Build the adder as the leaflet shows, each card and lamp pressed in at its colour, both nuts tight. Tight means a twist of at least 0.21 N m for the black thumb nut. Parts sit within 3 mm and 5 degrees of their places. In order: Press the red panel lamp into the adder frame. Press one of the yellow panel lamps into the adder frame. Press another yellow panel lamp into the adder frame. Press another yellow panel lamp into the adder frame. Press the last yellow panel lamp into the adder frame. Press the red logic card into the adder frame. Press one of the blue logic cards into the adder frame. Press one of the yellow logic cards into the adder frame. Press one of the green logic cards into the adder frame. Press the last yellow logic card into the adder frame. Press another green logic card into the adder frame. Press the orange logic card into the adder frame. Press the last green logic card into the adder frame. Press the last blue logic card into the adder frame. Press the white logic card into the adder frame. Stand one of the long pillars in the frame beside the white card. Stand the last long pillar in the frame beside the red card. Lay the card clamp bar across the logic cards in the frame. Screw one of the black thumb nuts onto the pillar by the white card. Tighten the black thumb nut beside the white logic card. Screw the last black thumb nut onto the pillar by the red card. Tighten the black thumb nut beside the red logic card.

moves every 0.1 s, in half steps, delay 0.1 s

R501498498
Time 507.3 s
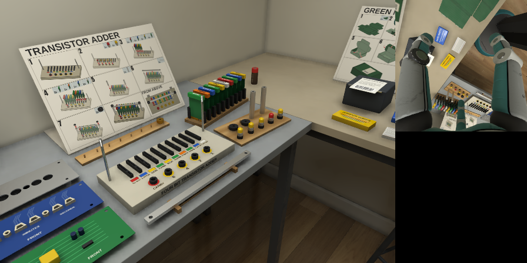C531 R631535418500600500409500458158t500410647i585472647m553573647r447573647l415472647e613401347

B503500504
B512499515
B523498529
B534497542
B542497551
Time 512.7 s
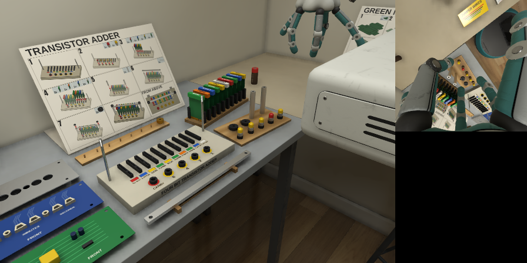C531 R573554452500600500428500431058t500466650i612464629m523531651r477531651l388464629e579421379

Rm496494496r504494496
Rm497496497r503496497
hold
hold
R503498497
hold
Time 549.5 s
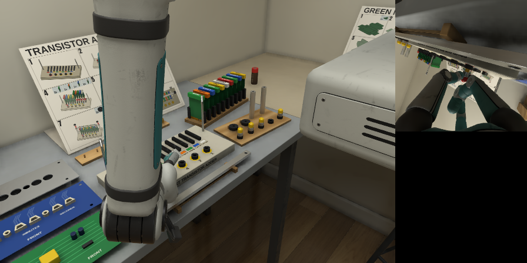C531 R472599373494544590413454517025t500496644i480507593m512518649r480528647l467490647e499472322

hold
hold
hold
R503500500
hold
R503500500
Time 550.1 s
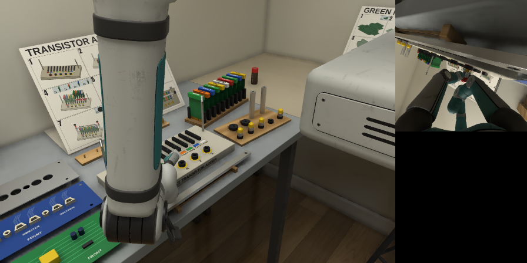C531 R472599373494544590413454517025t500496644i480507593m512519649r480528647l467490647e499472322

R502502501
hold
hold
hold
Rt500496500m502502500
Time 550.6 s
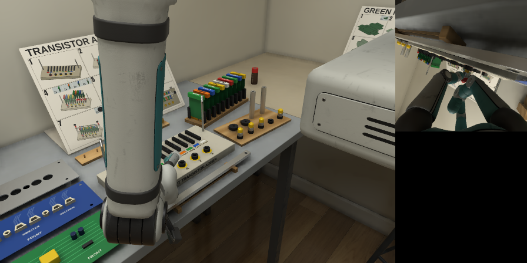C531 R472599373494544590413454517024t500496644i480507593m511519649r480528647l467490647e499473322

hold
Rm502502500
Rt500496500m502502500
R503498500t500496500m502502500
Rt500496500m503502500
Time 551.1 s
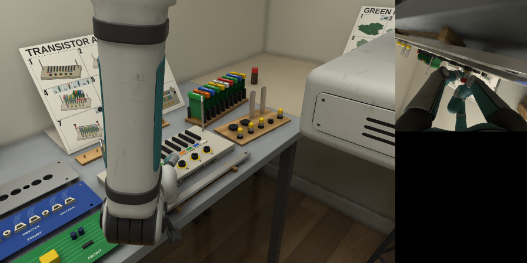C531 R472600373494544590413454517030t500491644i480507593m513521649r480528647l467490647e499473322

Rt500496500
Rt500496500m503502500
Rt500496500
Rt500495500m502502499
Rt500494501m502502500
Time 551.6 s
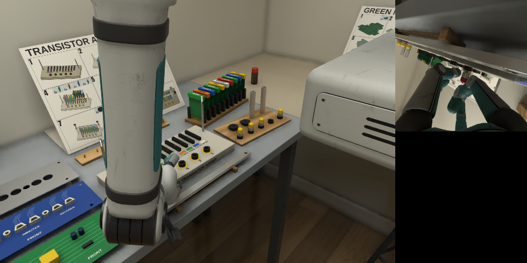C531 R472600373494544590413454517036t500485644i480507593m517524649r480528647l467490647e499473322

Rt500494501m502502499
Rt500489503m504505499
R503494497t500491502
R502490491m503504499
R503486487
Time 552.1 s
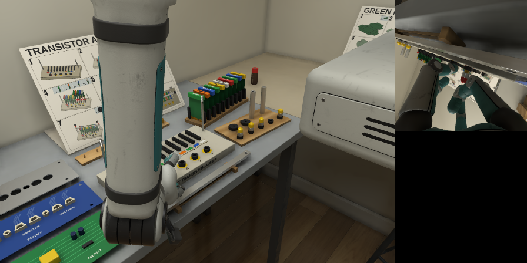C531 R472599372494544590413454517049t500473646i480507593m521528647r480528647l467490647e499472321

R504484485499500502500
R503484490494500501500
R501484493492502501500
R501486498486504501500
R500488503477506502500
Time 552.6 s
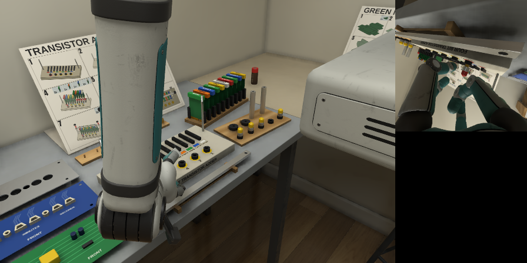C531 R472596369495548588413454520051t500472647i480507593m522530647r480528647l467490647e502466321

R499486507472508503500
R501484508469508503500
R499486507466508504500
R499486507465510502500
R500488510465510502500
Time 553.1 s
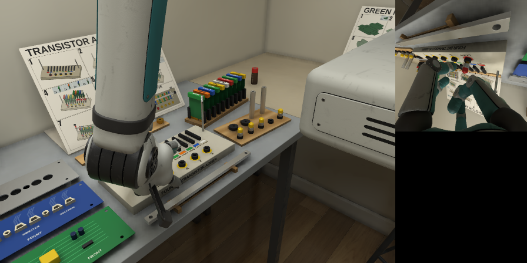C531 R471593371499570572417460538051t500472647i480507593m522530647r480528647l467490647e508452331

R500488510465508502500
R501490508465508502500
R501490508466510504500
R499492507466510504500
R499494507465508502500
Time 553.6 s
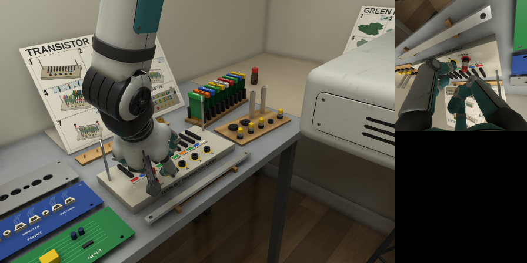C531 R471592372501587549421471554051t500472647i480507593m522530647r480528647l467490647e513444341

R501496508465508502500
R500496510466510504500
R500498510466510504500
R498498509466508504500
R499498507470506502500
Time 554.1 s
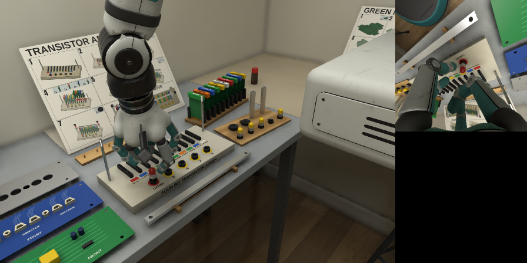C531 R470591374501599516427490568051t500472647i480507593m522530647r480528647l467490647e518440354

R502498504476504501500
R502498501483504502500
R502498501490502502500
hold
hold
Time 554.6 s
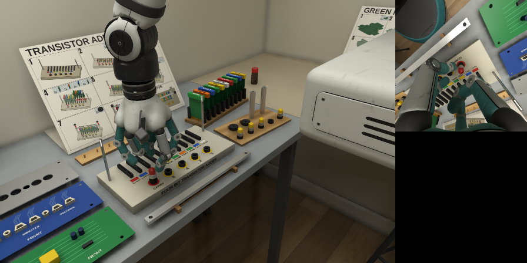C531 R470591374500600500430500571051t500472647i480507593m522530647r480528647l467490647e519440359

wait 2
Ri501499510l487495500
Ri505498515l478493503
Ri508497518l478493503
Ri510497518l478493501
Ri511496517l477492498
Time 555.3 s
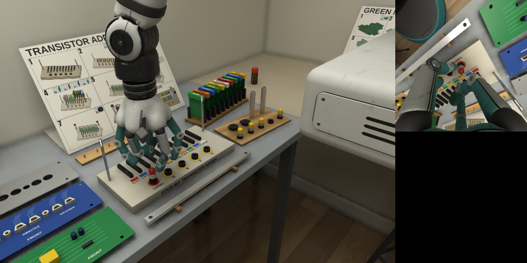C531 R470591374500600500430500571051t500472647i485505608m522530647r480528647l447483650e519440359

Ri512496516l477492497
Ri514495515l477493495
Ri515495514l478493493
Ri516495513l478493491
Ri518494512l479493489
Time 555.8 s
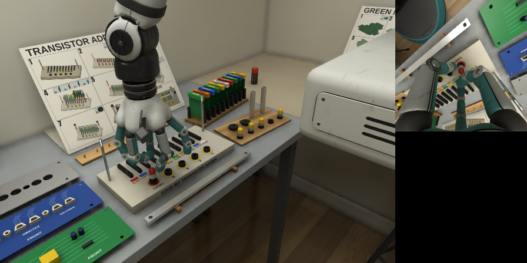C531 R470591374500600500430500571051t500472647i501499629m522530647r480528647l418473645e519440359

Ri519494511l483494490
Ri520494509l487496492
Rt500510500i521493508m494492500r506492500l491497494
Rt500515502i521493506m494492502r506492502l493498495
Rt500516500i522493504m494492501r506492501
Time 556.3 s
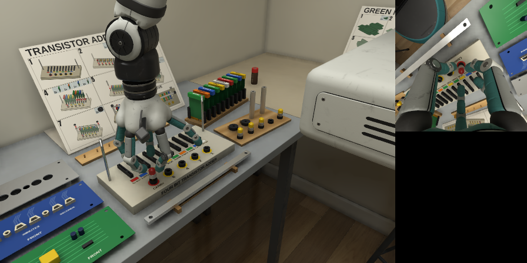C531 R470591374500600500430500571043t500476647i531490647m520527647r482525647l392465632e519440359

Rt500511499i522493503m494492501r506492501
Ri523493501m494492500r506492500l497499498
Ri523493499m494492500r506491499
Ri523493497m493491499r507491498
Ri523492495m494491498
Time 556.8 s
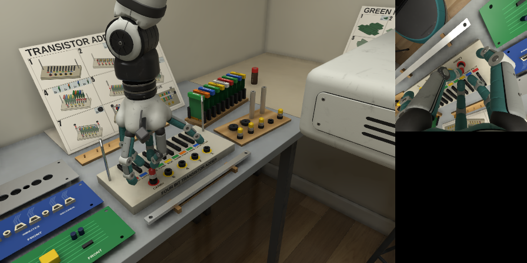C531 R470591374500600500430500571015t500490646i564480650m511516649r490514649l388464629e519440359

Ri522492493
Ri522493491
Ri522493490
Ri520494489
Ri515495490
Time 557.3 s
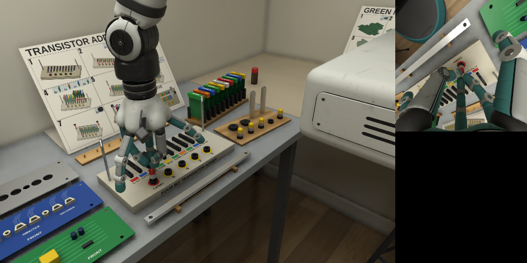C531 R470591374500600500430500571006t500490646i597469639m507509647r493508647l388464629e519440359

Ri512496491
R502502501
R502504501
R503508503
R503508503
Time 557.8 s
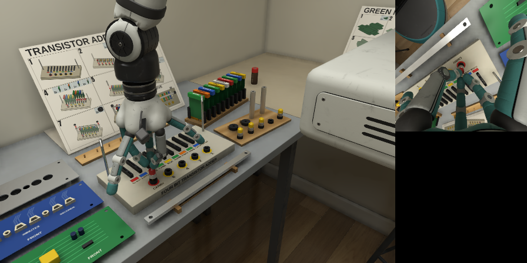C531 R470592374500600500430500571006t500490646i610464630m507509647r493508647l388464629e518441359

R503510500
R503510500
R503510500
R503508500
R503510500
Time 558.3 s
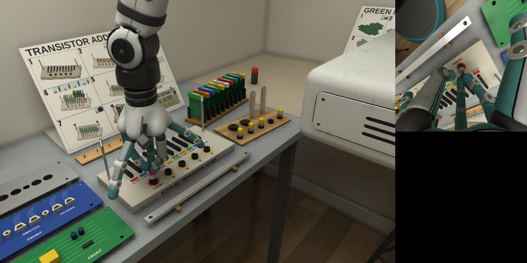C531 R470595375500600500430500571006t500490646i610464630m507509647r493508647l388464629e517443360

R503510500
R503510500m498499499
R503514500t500500501m497499499r502500499
R503516500t500499501m496499498
R503518500t500499502m495499498r503501499
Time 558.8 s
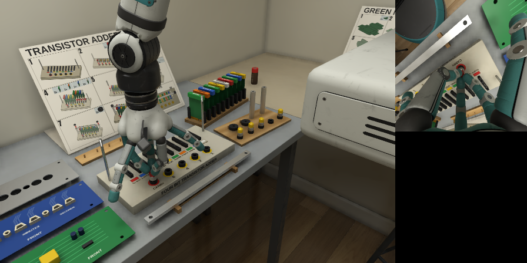C531 R469597375499600500430499571005t500490646i610464630m507508647r493508647l388464629e516444360

R503516500m494499498
R502500501m493499498r504501500
R502500501t500498502m493498498r505501500
Rt500499499m500499500r501499500
Rt500500498
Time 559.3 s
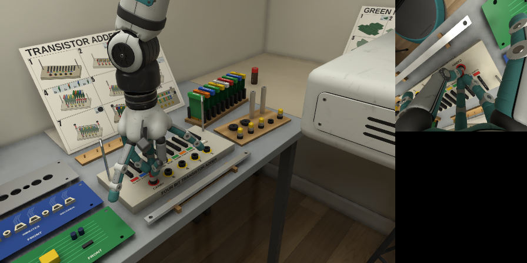C531 R469596375500600500430500571005t500490648i610464630m505509647r493509647l388464629e516444360

Rt500500497
Rt500501497
Rm499499499r502500499
R506482499t500501500i501500500r501500500
R507456501t500500501i500501500m500501500r500501500
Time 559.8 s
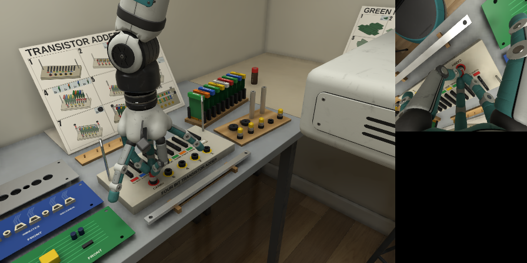C531 R469596375500600500430500571005t500489644i610464630m506508647r493508647l388464629e517443360

R515444510t500497502i501500500m501503500r499503500
R525448520t500493501m503505500r497505500l499500500
R544466541t500490501i502499499m505507500r496508500l500500501
R565488563t500491501m505508500r495508500
R579500574m504506500l500500501
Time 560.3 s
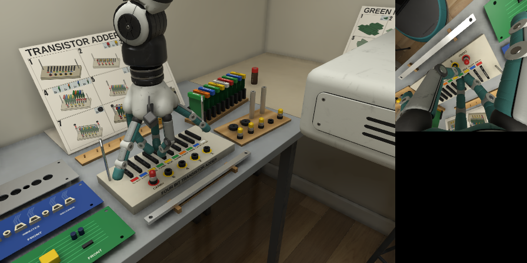C531 R476585381499600500430499571018t500482646i612464629m510513647r490513647l387463629e526435363

R584502578
R585502579t500499500
R585502579
R585502576
R583502578l498499498
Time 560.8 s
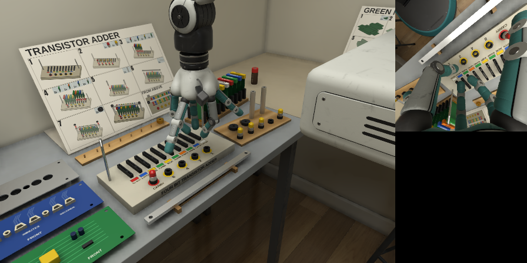C531 R498586402499600500430500571028t500478647i613464629m513518647r487518647l389464631e537433375

R585504579
R583504578
R575520569l499500499
R563544559
R543554540
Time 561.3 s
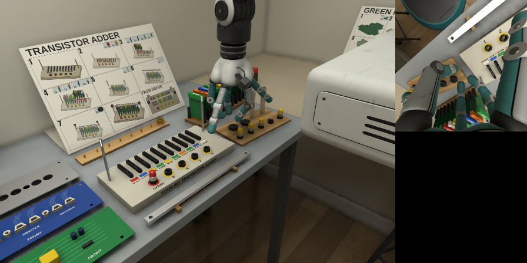C531 R518589419499600500430500571028t500478647i613464629m513518647r487518647l387463629e545434386

R519546518
R506528502
hold
hold
hold
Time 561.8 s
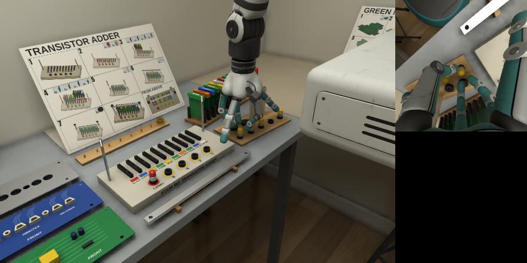C531 R523599425500600500430500571028t500478647i613464629m513518647r487518647l387464629e545441394

hold
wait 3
R500500500
hold
hold
hold
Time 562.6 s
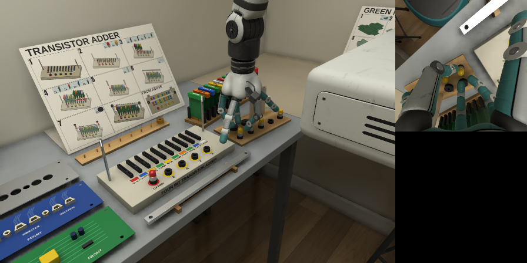C531 R523599425500600500430500571028t500478647i613464629m513518647r487518647l387463629e544441394

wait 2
R503510500t500504500m498497500r502497500
R503522500t500506500m497496500r503496500
R503524500m497496500r503496500
R502518501t500506500m497496500r503496500
Rt500506500m497496500r503496500
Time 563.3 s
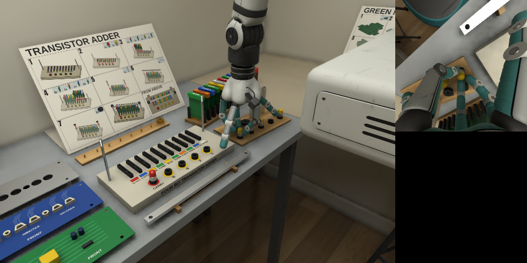C531 R523603425500600500430500571018t500484647i613464629m510514647r490514647l387463629e543445397

Rt500506500m497495500r503496500
Rt500506500m497495500r504495500
R501494498t500505498m498497498r503496498l501500501
R500474497t500513492i496501504m493491493r507491493l504501504
R497450495t500520486i494502505m489485488r511485488l506502505
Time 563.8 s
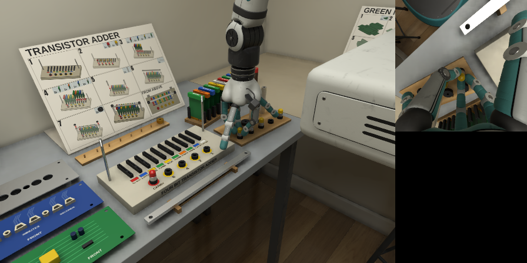C531 R523602425500600500430500571011t500488648i612464630m508512647r492511648l387464630e543443396

R481438479t500522484m488484487r512484487l506502506
R462440461t500520485i494502505l506502505
R441456442i494502505l506502505
R427472428498502499500t500519486i494502505l506502505
R421482423t500519487i494502504l506502504
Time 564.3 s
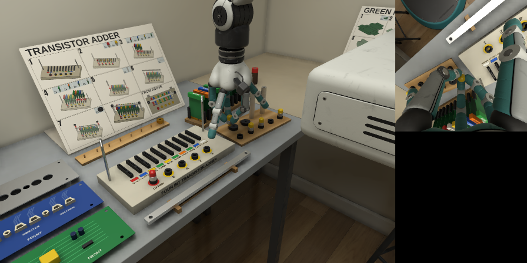C531 R511589413500600500430500572009t500489646i603467637m508511646r492511647l397467637e541434382

R421484423i494502504
R421488423i494502504
R421490423i494502504l504501503
R422494421l506502503
R424500425
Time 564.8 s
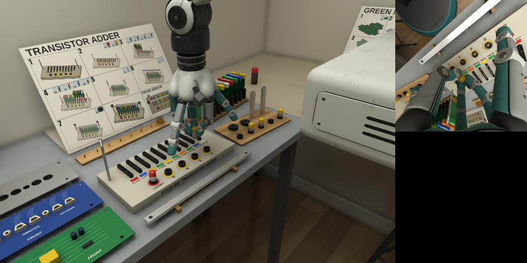C531 R489586393501600500430500572009t500489646i595470643m508511646r492511647l403469642e531434369

R435518434i499500500l501500500
R449532448r512484487l503501501
R471540472l504501502
R490536490i498500501
R501522498
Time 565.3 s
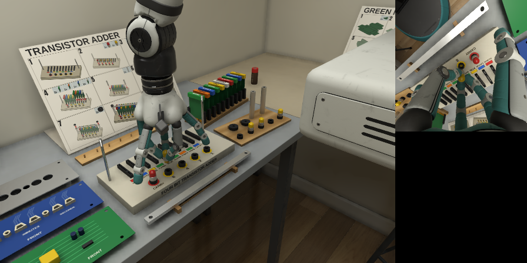C531 R477594382501600500430501572009t500489646i593470643m508511646r492511647l409471644e520441364

hold
hold
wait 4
R504498501
hold
hold
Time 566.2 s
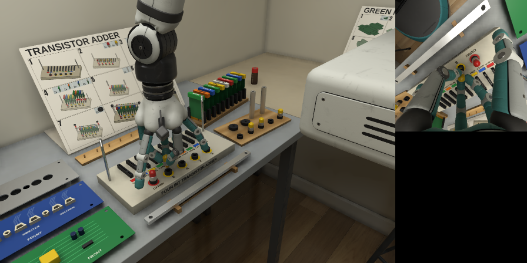C531 R477595382500600500430500572009t500489646i591470644m508511646r492511647l410471645e520442365

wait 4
R503500500
R503502500
R503506500
R503508500
R503508500
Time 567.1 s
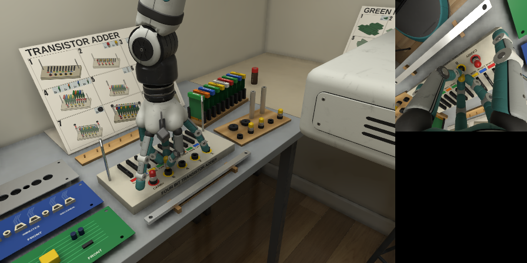C531 R477597382500600500430500572009t500489646i591470644m508511646r492511647l410471645e519443365

R503508500
R503510500t500519488i499501500
R503510500
R503510500
R503508500i499500500
